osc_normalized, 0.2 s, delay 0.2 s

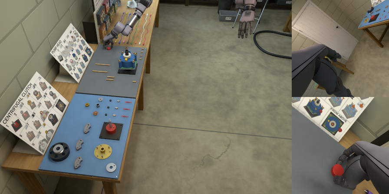R 376 -638 16, 0 0 -100, 19 -98 0, 14, tips 13 26 124, 22 66 125, 5 44 66, -12 41 58, -27 38 54. L 522 387 408, 26 20 -94, -95 24 -21, 96, tips 15 12 123, 26 -105 124, 5 -106 125, -16 -106 122, -40 -102 103. Base. Camera 2026 210 1213, -68 -21 -70, -29 96 0

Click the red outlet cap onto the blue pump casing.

[0.061, 0.109, 0.116, -0.002, -0.001, -0.056, 1.00, 0.000, 0.000, 0.000, 0.000, 0.000, 0.000, 0.000, 0.006, -0.009, 0.000, 0.000, 0.000, -0.001, 0.005, -0.011, 0.000, 0.000, 0.000, 0.000, 0.000, 0.000, -1.00, 0.000, 0.000, 0.000, 0.000, 0.000, 0.000, 0.000, 0.000, 0.000, 0.000, 0.000, 0.000, 0.000, 0.000, 0.000, 0.000, 0.000, 0.000]
